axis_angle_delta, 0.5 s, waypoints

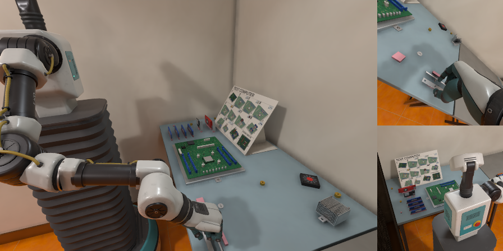R 418 -567 39, 5 0 -100, 100 -6 5, 11, tips 15 28 124, 15 66 125, 6 44 74, -10 40 66, -21 39 59. Base. Camera 299 -863 510, 25 88 -41, 95 -30 -6

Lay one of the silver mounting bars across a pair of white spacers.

position: 0.1 -0.1 -2.1; rotation: -0.11 -0.27 0.96 0.3; gripper: 1.1; thumb: 0.0 0.0 0.0; index: 0.0 -0.1 0.0; middle: 0.0 0.0 0.0; ring: 0.0 0.0 0.0; little: 0.0 -0.1 0.1
base: 0.0 0.0 0.0
